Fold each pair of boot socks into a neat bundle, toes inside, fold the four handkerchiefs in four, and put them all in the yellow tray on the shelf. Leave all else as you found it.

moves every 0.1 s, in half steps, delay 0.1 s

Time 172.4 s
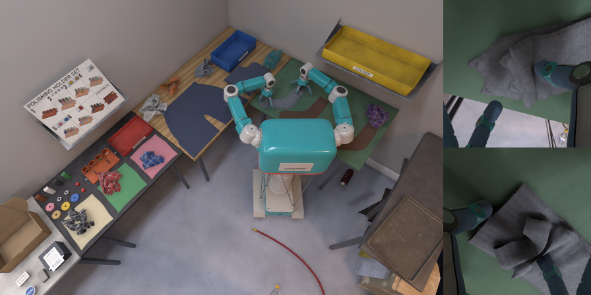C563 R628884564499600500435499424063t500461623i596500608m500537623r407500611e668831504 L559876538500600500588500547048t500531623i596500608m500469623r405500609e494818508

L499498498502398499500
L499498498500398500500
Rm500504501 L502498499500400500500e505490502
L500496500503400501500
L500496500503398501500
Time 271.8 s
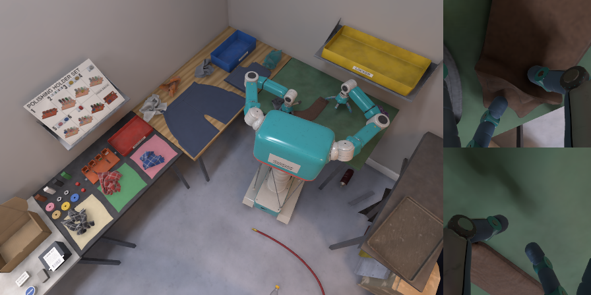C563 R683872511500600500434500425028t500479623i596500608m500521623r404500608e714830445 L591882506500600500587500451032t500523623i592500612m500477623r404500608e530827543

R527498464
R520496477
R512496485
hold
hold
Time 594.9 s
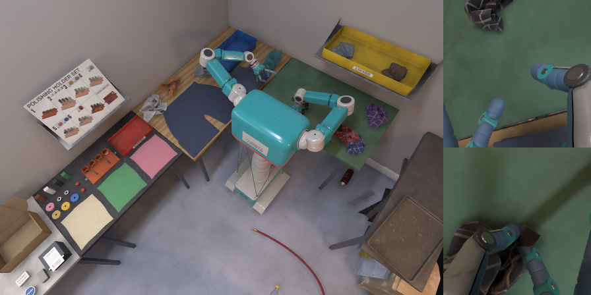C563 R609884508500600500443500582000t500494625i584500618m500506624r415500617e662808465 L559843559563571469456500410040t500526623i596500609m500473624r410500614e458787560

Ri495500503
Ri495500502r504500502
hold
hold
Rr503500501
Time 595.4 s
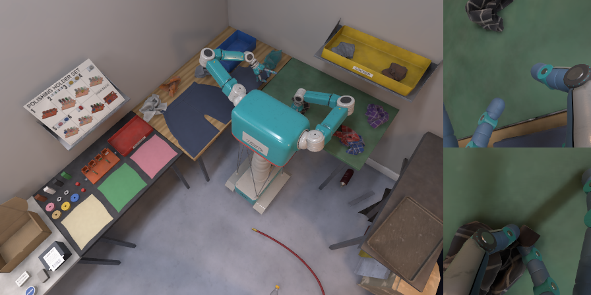C563 R609884508500600500443500582000t500494625i575500622m500506624r421500620e662808465 L559843559563571469456500410040t500526623i596500609m500473624r410500614e458787560

R500498500
R500494500r503500501
R500490500
R501480502
R501468502
R504456503
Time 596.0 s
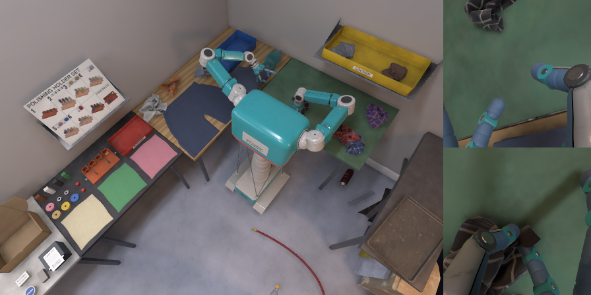C563 R609881509500600500443500582000t500494625i575500622m500506624r424500622e662807465 L559843559563571469456500410040t500526623i596500609m500473624r410500614e458787560

R504448504500498500500
R505444506
R505444506
R509442509
R512442510
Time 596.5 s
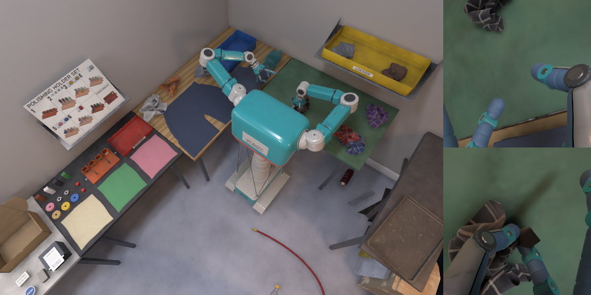C563 R610869510500600500442500582000t500494625i575500622m500506624r424500622e663799464 L559843559563571469456500410040t500526623i596500609m500473624r410500614e458787560

R513444512
R514444511
R514444511
R514444511e498464492
R514446511e496464493
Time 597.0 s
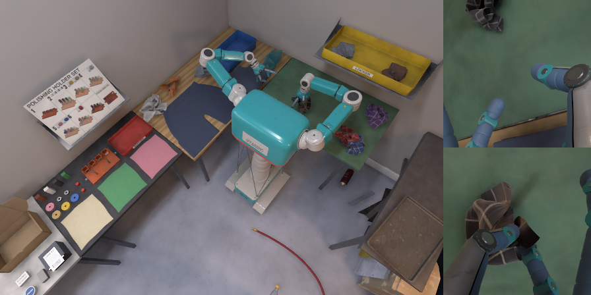C563 R614853513500600500442500582000t500494625i575500622m500506624r424500622e664792461 L559843559563571469456500410040t500526623i596500609m500473624r410500614e458787560

R511444508e496472496
R507444505
R506444504
R503442501
R500442500501502497500
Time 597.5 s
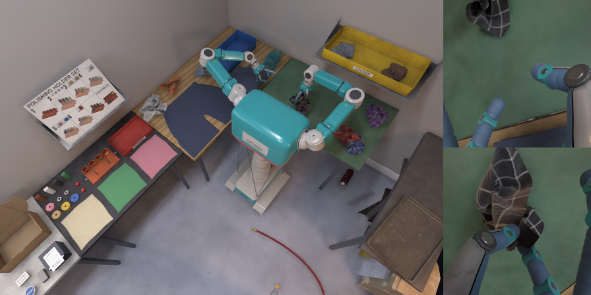C563 R617838515500600500442500582000t500494625i575500622m500506624r424500622e663784460 L559843559563571469456500410040t500526623i596500609m500473624r410500614e458787560

R497442499
R498442501500500500500
R500442500
R499442498
R499442498
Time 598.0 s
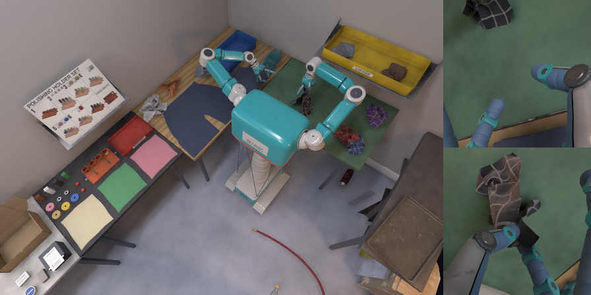C563 R617823515500600500442500582000t500494625i575500622m500506624r424500622e661777458 L559843559563571469456500410040t500526623i596500609m500473624r410500614e458787560

R497442499e485468496
R500442500
R500444500
R500452500
R497460499
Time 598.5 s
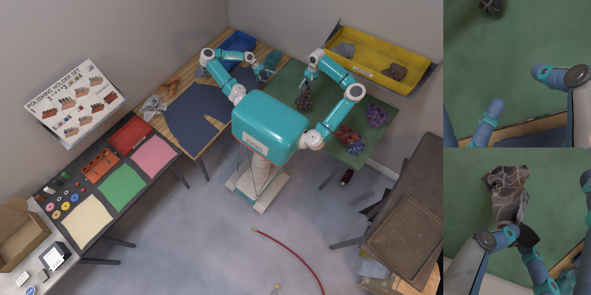C563 R617810515500600500442500582000t500494625i575500622m500506624r424500622e658769457 L559843559563571469456500410040t500526623i596500609m500473624r410500614e458787560

R499474498
R499482498
hold
hold
hold
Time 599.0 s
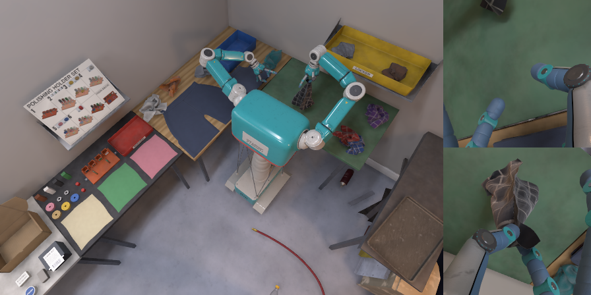C563 R617804515500600500442500582000t500494625i575500622m500506624r424500622e656767457 L559843559563571469456500410040t500526623i596500609m500473624r410500614e458787560

hold
hold
hold
hold
hold
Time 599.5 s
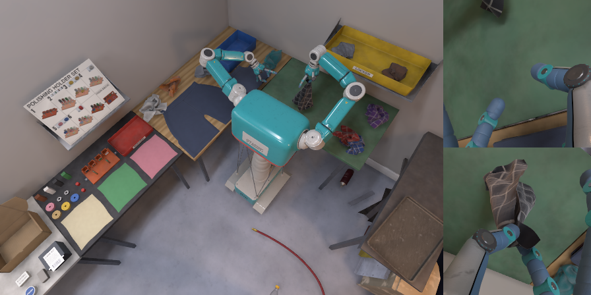C563 R617804515500600500442500582000t500494625i575500622m500506624r424500622e656767457 L559843559563571469456500410040t500526623i596500609m500473624r410500614e458787560

hold
hold
hold
hold
hold
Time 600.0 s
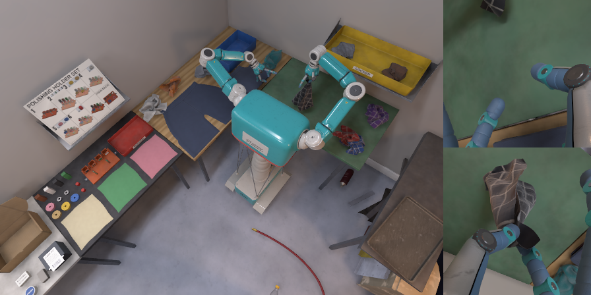C563 R617804515500600500442500582000t500494625i575500622m500506624r424500622e656767457 L559843559563571469456500410040t500526623i596500609m500473624r410500614e458787560

hold
hold
hold
hold
R499496498500502500500
R499496498500506500500 L500498496499500498500
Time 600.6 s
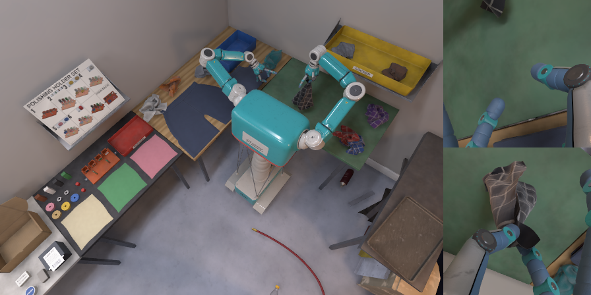C563 R617804515500600500442500582000t500494625i575500622m500506624r424500622e656767457 L559843559563571469456500410040t500526623i596500609m500473624r410500614e458787560

R500494500500510500500 L503498492498498496500
R498492501500512500500 L504498491497498495500
R497490499502516499500 L505500488496500493500
R499488498501520497500 L506502486497500490500
R499488498500522500500 L507500483497498490500
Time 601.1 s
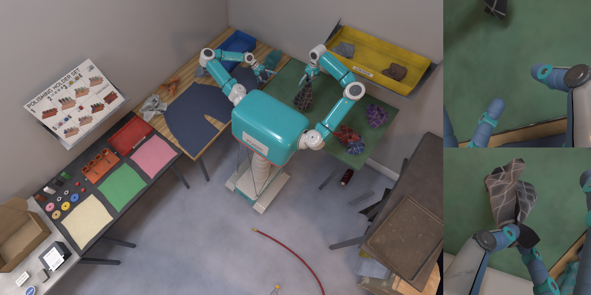C563 R617803516500600500450500587000t500494625i575500622m500506624r424500622e656766457 L560843557566568468457500410040t500526623i596500609m500473624r410500614e457787560

R499488498500522500500 L507500483496498491500
R499488498500524500500 L509500482496498491500
R499488498500524500500 L509500482495498489500
R499490498500522500500 L510500484496500488500
R499488498502522499500e495486494 L508502485497500490500
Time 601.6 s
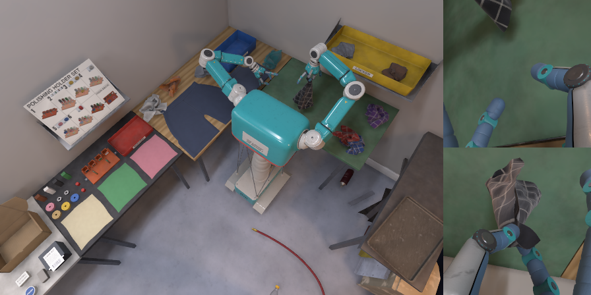C563 R617800515500600500470500595000t500494625i575500622m500506624r424500622e655764456 L563844553572560467458500409040t500526623i596500609m500473624r410500614e457788560

R500488500502522499500e492484493 L507502483497498490500
R499488498500524500500 L507500483496498491500
R499488498500524500500 L510500484496498491500
R500488500500522500500 L510500484495498489500
R499490498500522500500 L509500482496500488500
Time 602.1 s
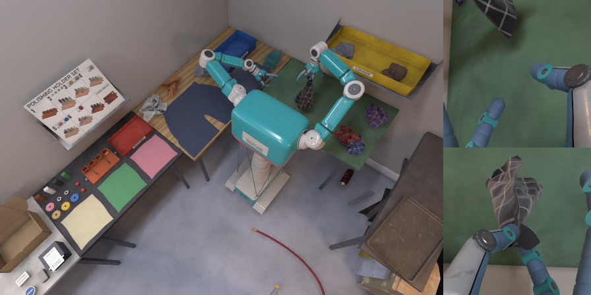C563 R617798515500600500491500600000t500494625i575500622m500506624r424500622e653761455 L566845549578553466459500409040t500526623i596500609m500473624r410500614e457790561

R497490499500522500500 L507502483497500490500
R499488498502522499500 L507502483496498491500
R499488498502524499500 L507500483496498491500
R499488498500524500500 L510500484496498488500
R497488499500522500500 L510502484496498488500
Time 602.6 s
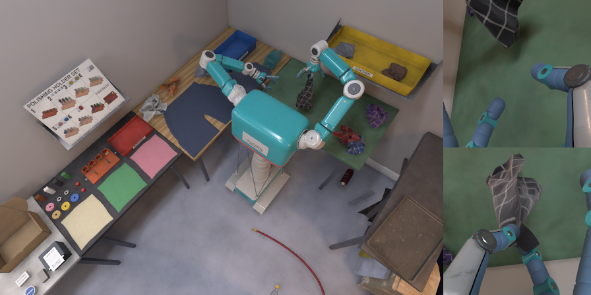C563 R617795515500600500512500599000t500494625i575500622m500506624r424500622e652759454 L568845545583544465460500408040t500526623i596500609m500473624r410500614e457794562

R497488499500522500500 L508502485496498491500
R499488498500522500500 L507500483496498491500
R501488497500522500500 L509500482495498489500
R499488498502524499500 L507500483495498489500
R498488501502524499500 L508500485497498490500
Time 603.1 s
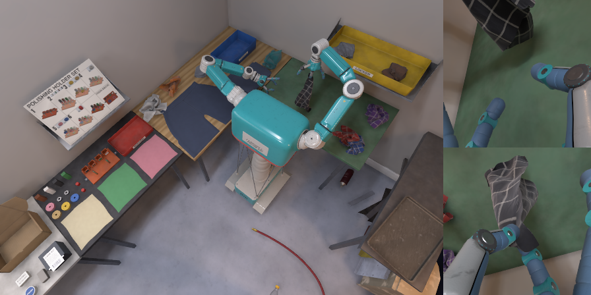C563 R617793515500600500533500594000t500494625i575500622m500506624r424500622e651757454 L571846541587534464462500408040t500526623i596500609m500473624r410500614e456805563

R499488498500522500500 L510502484497498490500
R499490498500522500500e491486496 L510502484496500491500
R499488498500522500500 L508502485496498491500
R499488498500522500500 L508500485497498490500
R499490498500522500500 L507500483497498490500
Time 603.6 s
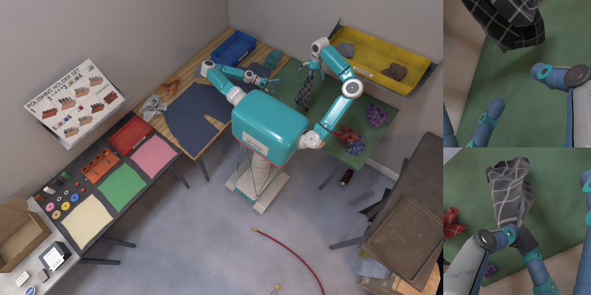C563 R617791516500600500551500586000t500494625i575500622m500506624r424500622e649754453 L573846537590526464463500407040t500526623i596500609m500473624r410500614e456815562

R497490499500518500500 L506500486496500491500
R497490499500514500500 L505500488496500493500
R499494498502510499500 L504500491
R502496499502506499500 L502498495499500498500
L501498497
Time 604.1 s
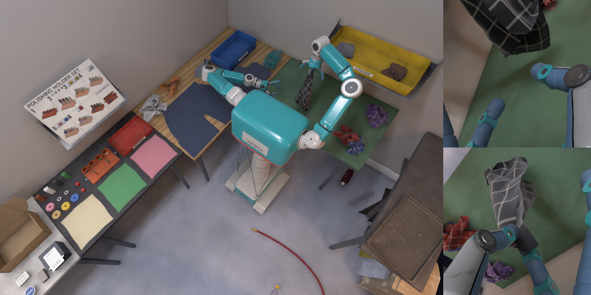C563 R617789515500600500564500577000t500494625i575500622m500506624r424500622e648753452 L575847534592518465464500407040t500526623i596500609m500473624r410500614e456823561

hold
hold
hold
hold
hold
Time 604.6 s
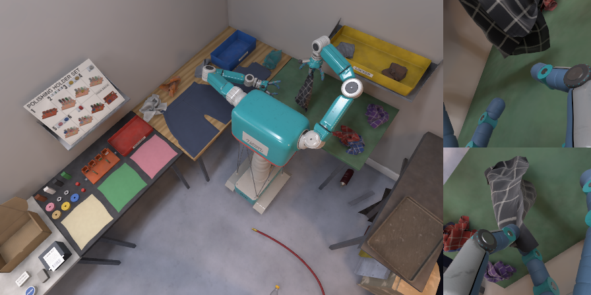C563 R617789515500600501566499575000t500494625i575500622m500506624r424500622e648753452 L575847534592518464464500407040t500526623i596500609m500473624r410500614e456824561

hold
hold
hold
hold
hold
hold
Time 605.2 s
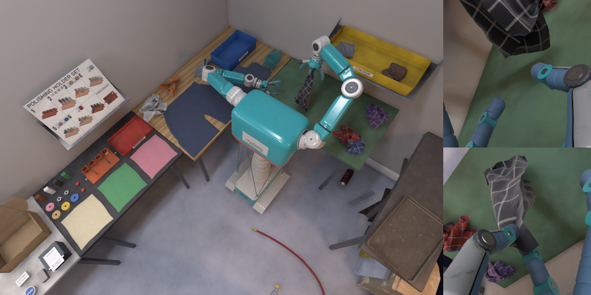C563 R617789515500600500566499576000t500494625i575500622m500506624r424500622e648753452 L575847534592518464464500407040t500526623i596500609m500473624r410500614e456824561

hold
hold
hold
hold
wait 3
L504496496
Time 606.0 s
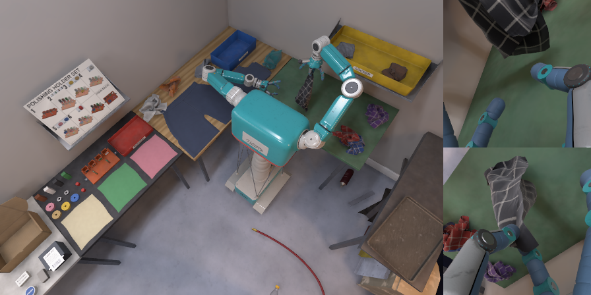C563 R617789515500600500566499576000t500494625i575500622m500506624r424500622e648753452 L575847534592518464464500407040t500526623i596500609m500473624r410500614e456824561

L509496491500498500500
L519494484
L529492477
L539490471502498499500
L544488467e576462545
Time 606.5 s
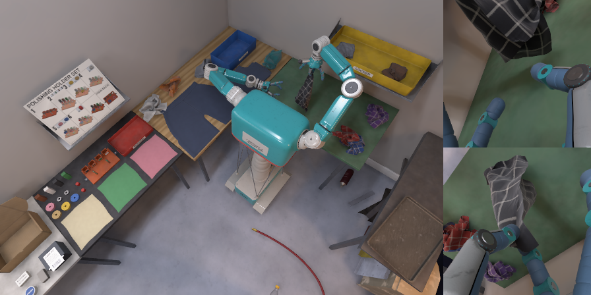C563 R617789515500600501566499575000t500494625i575500622m500506624r424500622e648753452 L579846531592518465465500406040t500526623i596500609m500473624r410500614e461822565

L540488469500498500500e577456542
L531490473500498500500e567462531
L520494481500498500500e547476519
L512496487
L506498495
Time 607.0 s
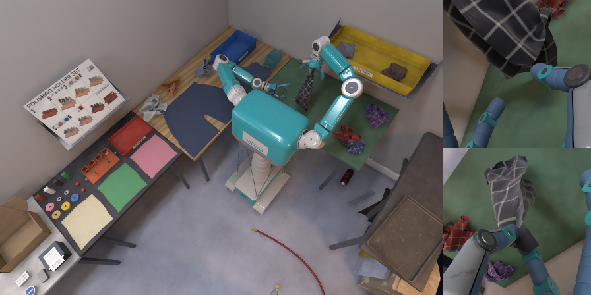C563 R617789516500600501566499575000t500494625i575500622m500506624r424500622e648753452 L589844524593517468467500406040t500526623i596500609m500473624r410500614e479814574

hold
hold
hold
Lt500495500m500506500r494500495
R497496499500498500500 L499496498e507492501
R497496499500494500500 L500498496t500495500m500506500e506492504
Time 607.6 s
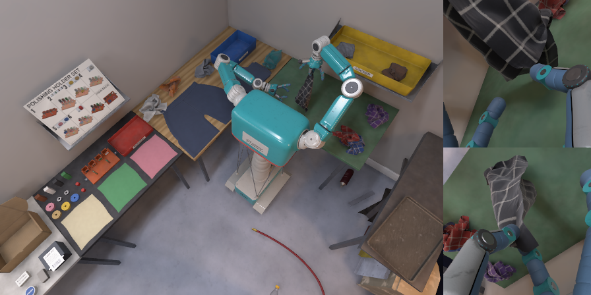C563 R617789516500600500565499576000t500494625i575500622m500506624r424500622e648753452 L590844523593517468467500406035t500524623i596500609m500476624r408500612e480813575

R499498498500490500500 L502498495500502500500t500497499m500505498e510496502
R499498498500486500500 L502498495500504500500t500489496i497500502m500515493r501500500
R499498498500482500500 L503498496t500497499i501500500m500506498r500500499
R499498498500482500500 L503498496500504500500t500493497i497500502m500511496r502500501
R499498498498482501500 L504498494t500504502i502500498m500494503r498500498
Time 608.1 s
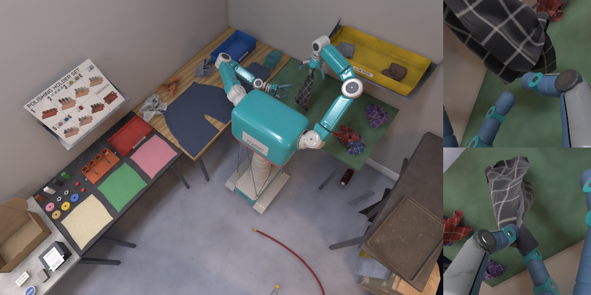C563 R617789515500600500556499583000t500494625i575500622m500506624r424500622e648753452 L590845522592517466465500406014t500515621i595500610m500488620r406500610e482812575

R497496499500482500500 L504500494500504500500m500493503r499500500
R497496499500482500500 L504498494500504500500i502500499r498500499
R499496498499482498500 L504498494500504500500
R499498498499482498500 L504498494
R499498498500480500500 L502498495500504500500
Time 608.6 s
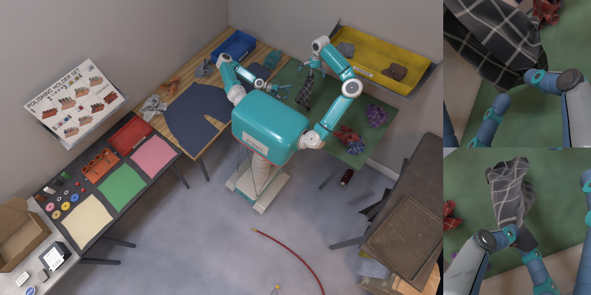C563 R617789515501600500541500591000t500494625i575500622m500506624r424500622e648755453 L591845521591517462462500408023t500519623i596500608m500482623r404500608e484813576

R499498498500480500500 L502498495
R499496498500482500500 L504498496500504500500
R499496498500482500500 L504498496502504499500i500500499
R499498498500482500500 L504500494502504499500
R497498499500482500500 L504500494501504502500i501500499
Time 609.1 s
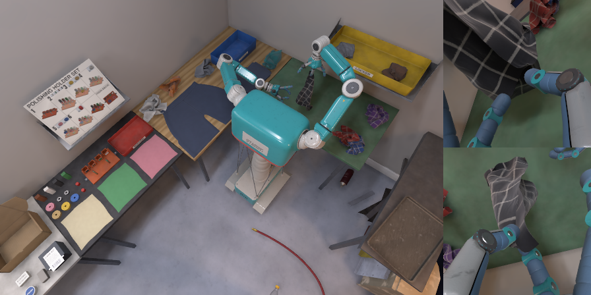C563 R617789515500600500524500597000t500494625i575500622m500506624r424500622e649756454 L592845520590517459459500409024t500519623i595500610m500482623r404500609e485814576

R497498499498482501500 L504498494i502500498
R499496498498482501500e499498498 L502498495500504500500i502500498
R499498498500482500500 L502498495i503500497
R497496499500482500500 L502498495500504500500
R499498498500480500500 L504498494500504500500
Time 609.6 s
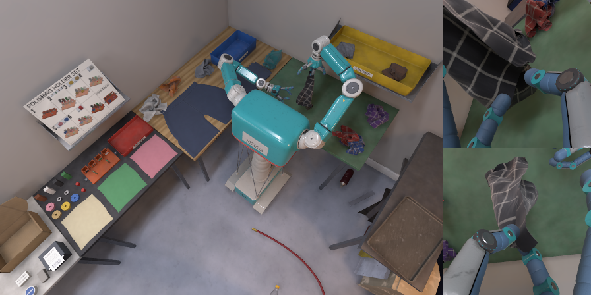C563 R617789515500600500508500600000t500494624i575500622m500506624r424500622e649756454 L593845519588517456456500410024t500519623i593500611m500482623r404500609e486815576

R500498500500480500500 L504500496500504500500e510500502
R499498498500482500500 L504498494500504500500e512500501
R499496498500484500500 L504496494500504500500
R499496498500486500500 L502498495
R497498499500488500500 L501498497500502500500
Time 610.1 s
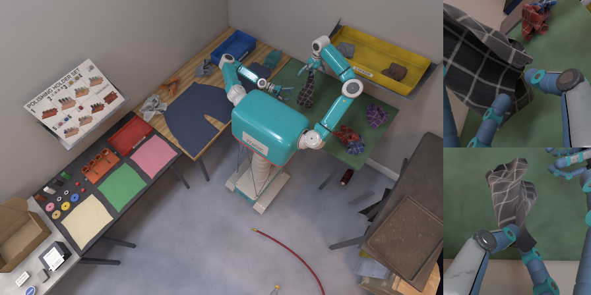C563 R617789515500600500491500600000t500494624i575500622m500506624r424500622e650757455 L595845517587518453452500412024t500519623i593500611m500482623r404500609e488816576

R497498499500492500500 L501498497
R499496498500494500500
R499496498
L499498498
hold
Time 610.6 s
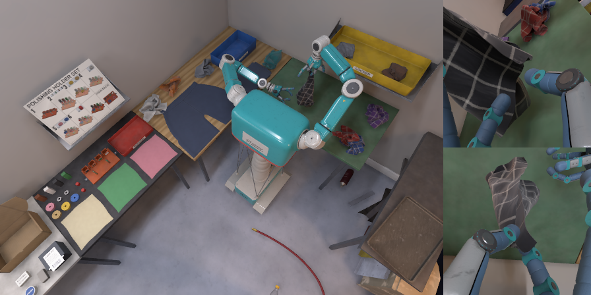C563 R617789516500600500485500599000t500494624i575500622m500506624r424500622e650758455 L595846517586518453452500412024t500519623i593500611m500482623r404500609e489816576

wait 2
L501498497
L504498496
L509498491
L512498489
L518496487
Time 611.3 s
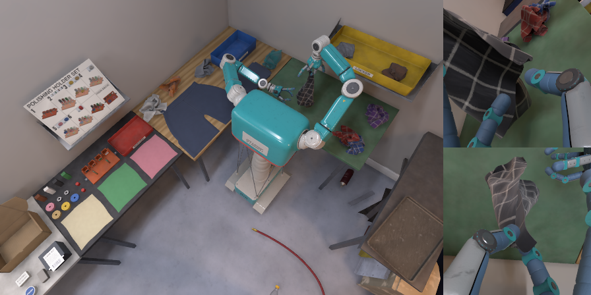C563 R617789516500600500485500599000t500494624i575500622m500506624r424500622e650758455 L596846516586518452452500412024t500519623i594500611m500482623r404500609e491816577

L521496483502502499500
L521498480
L521498480
L523498479
L523496479
